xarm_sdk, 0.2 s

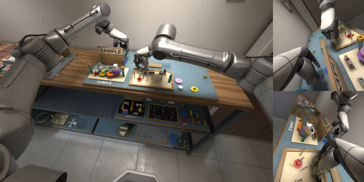R 656 70 910, -1 -1 -100, 56 83 -2, 3, tips 18 38 123, 19 67 123, 7 47 71, -11 44 63. L 771 206 933, 0 0 -100, -26 97 0, 12, tips 15 -31 134, 16 -71 135, 7 -47 80, -11 -43 71. Base. Camera 135 13 1297, 67 11 -74, 16 -99 0
right.set_servo_cartesian([655.7, 69.6, 909.6, -179.0, 0.0, 145.9])
right.set_gripper_position(26)
right.move_thumb(17.5, 37.7, 122.6)
right.move_index(18.5, 67.4, 122.6)
right.move_middle(6.7, 46.8, 71.0)
right.move_ring(-10.6, 44.1, 63.4)
left.set_servo_cartesian([770.7, 206.0, 932.9, -179.9, -0.2, -165.1])
left.set_gripper_position(96)
left.move_thumb(15.4, -31.0, 134.0)
left.move_index(16.2, -70.6, 135.4)
left.move_middle(7.2, -47.3, 80.3)
left.move_ring(-10.5, -43.4, 70.8)
base.move(0.0, 0.0, 0.0)

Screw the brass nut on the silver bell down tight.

right.set_servo_cartesian([655.2, 71.5, 909.5, -179.8, 0.0, 120.7])
right.set_gripper_position(20)
right.move_thumb(17.5, 37.1, 122.1)
right.move_index(18.5, 66.8, 122.1)
right.move_middle(6.7, 46.8, 72.5)
right.move_ring(-10.6, 43.1, 64.9)
left.set_servo_cartesian([770.6, 206.1, 932.9, -179.9, -0.2, -165.1])
left.set_gripper_position(98)
left.move_thumb(15.2, -30.9, 134.0)
left.move_index(16.0, -70.4, 135.3)
left.move_middle(7.1, -47.4, 80.0)
left.move_ring(-10.6, -43.5, 70.7)
base.move(0.1, -0.1, 0.0)
